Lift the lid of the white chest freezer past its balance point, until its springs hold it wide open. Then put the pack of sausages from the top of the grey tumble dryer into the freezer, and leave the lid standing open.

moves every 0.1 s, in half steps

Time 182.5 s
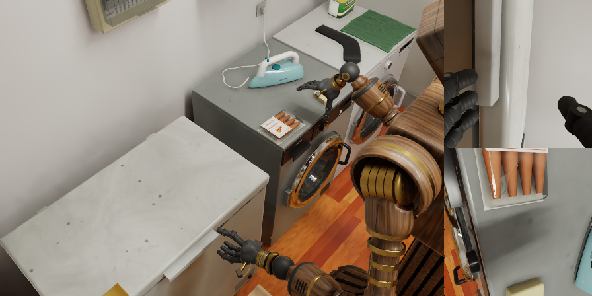C548 R590809594460588524440455566126t500417641i523582642m500582642r477582642e671793527 L494834443415514551491401511079t500550645i523453647m500453647r477453647e595785359

R418510499477502472500 L484536501508482502500
R415508491479500471500 L490520499504490499500
R414506482480500470500 L497508499502496499500
R419504474483500470500
R425502470487500473500
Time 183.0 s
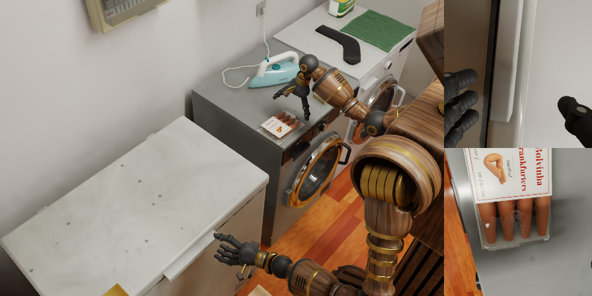C548 R568812590487599505433487573126t500417641i523582642m500582642r477582642e635779530 L491840443411511544490401506079t500550645i523453647m500453647r477453647e597789367

R438502471490500478500
R460502478495500484500
R480500487497500492500
R494500494
R499500498500500500500
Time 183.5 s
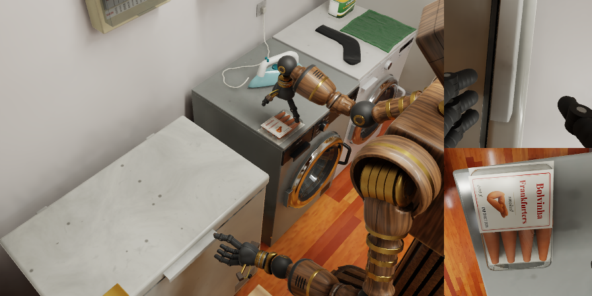C548 R558812585500600500432500573126t500417641i523582642m500582642r477582642e623768531 L491840443411511544490401506079t500550645i523453647m500453647r477453647e597789367

L500500500
hold
R503506501t500504502i500494503m500494503r500494503 L495502503
R506520501 L487504516
R509538503t500504502 L476506525
